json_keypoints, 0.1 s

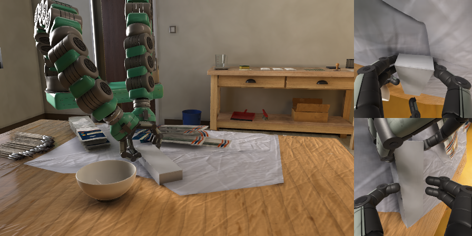R 746 -119 750, 9 63 -77, 11 76 64, 47, tips 0 -33 130, 12 31 131, -12 31 131. L 681 -99 723, 41 -16 -90, 15 98 -11, 66, tips 0 45 146, 12 -38 147, -12 -38 147. Camera 1560 -514 1080, -82 51 -24, 53 85 -1
{"right": {"points": [734.6, -195.1, 842.0, 742.0, -144.5, 728.4, 749.3, -93.8, 771.0], "thumb": [0.0, -32.7, 129.6], "index": [11.5, 31.0, 130.8], "middle": [-11.5, 31.0, 130.7]}, "left": {"points": [632.4, -80.1, 831.3, 687.6, -56.8, 718.8, 674.8, -141.3, 727.9], "thumb": [0.0, 44.9, 145.5], "index": [11.5, -37.8, 146.5], "middle": [-11.5, -38.4, 146.6]}}

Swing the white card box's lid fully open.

{"right": {"points": [734.9, -192.5, 842.4, 742.4, -141.7, 729.0, 749.7, -91.2, 771.5], "thumb": [0.0, -32.2, 129.7], "index": [11.5, 31.2, 130.7], "middle": [-11.5, 30.5, 130.6]}, "left": {"points": [632.2, -80.3, 831.3, 686.4, -64.4, 719.5, 675.7, -134.4, 727.1], "thumb": [0.0, 30.7, 144.5], "index": [11.5, -27.4, 145.4], "middle": [-11.5, -27.4, 145.4]}}
